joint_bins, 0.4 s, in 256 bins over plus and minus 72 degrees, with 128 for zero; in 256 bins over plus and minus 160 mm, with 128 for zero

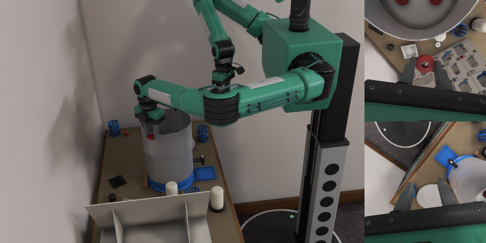R joints 127 20 -118 136 -74 57 144, 337 -59 386, 0 0 -100, 66 75 0, 45. L joints 96 29 -101 86 -85 82 106, 654 135 350, 1 0 -100, -76 65 0, 34. Torso joints 813. Base. Camera 600 1412 1150, -5 -86 -51, -99 9 -6

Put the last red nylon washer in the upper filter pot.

128 128 128 128 128 128 128 105 128 114 130 133 128 128 157 58 128 128 128 128
